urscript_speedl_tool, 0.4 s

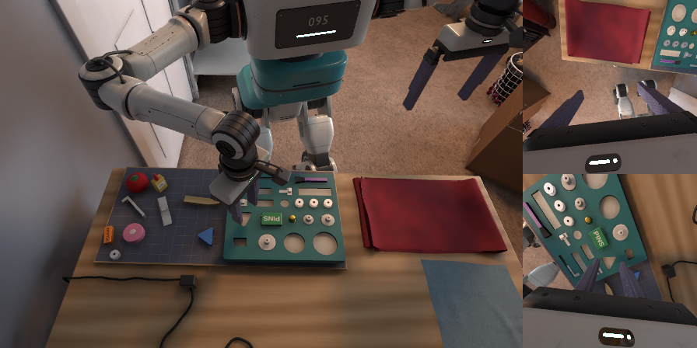R -39 613 315, 1 100 0, -58 0 -81, 47. L 393 453 510, 0 100 0, -97 0 -23, 128. Camera 702, 0 83 56, 100 0 0

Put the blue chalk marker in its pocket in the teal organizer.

speedl(in_tool([-0.125, 0.177, 0.098, -0.01, 0.01, 0.02]), a=5) # right
rq_move(161) # right
speedl(in_tool([0.000, 0.000, 0.000, 0.00, 0.00, 0.00]), a=5) # left
rq_move(0) # left
